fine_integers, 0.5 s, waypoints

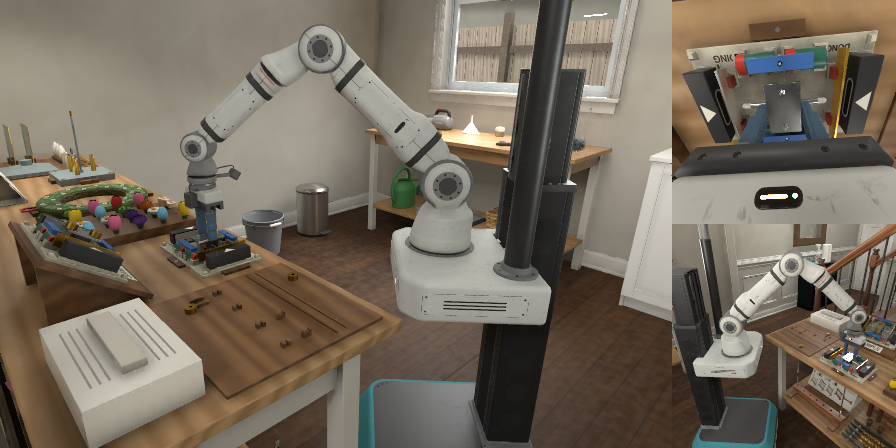R 646 -27 51, 0 0 -100, -71 70 0, 43. Base. Camera 257 1040 459, 5 -94 -33, -100 -6 0
64568,-2677,5091,12110,-28965,41,4289,0,0,0

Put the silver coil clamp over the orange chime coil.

64562,-2643,5292,12110,-28969,42,5789,17,2,-1
